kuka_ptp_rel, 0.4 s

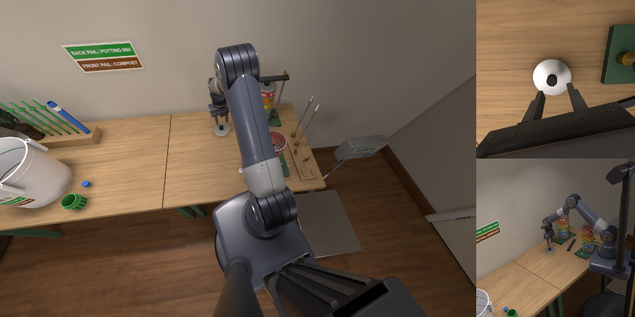R joints 3 57 68 0 55 -2, 606 -25 883, 0 0 -100, -1 -100 0, 46. Torso joints 547. Base. Head -23 61. Camera 3 128 1555, 45 -19 -87, -38 -92 0

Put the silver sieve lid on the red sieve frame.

PTP_REL {A1 -0.49, A2 2.23, A3 -1.76, A4 0.00, A5 -0.46, A6 0.49}
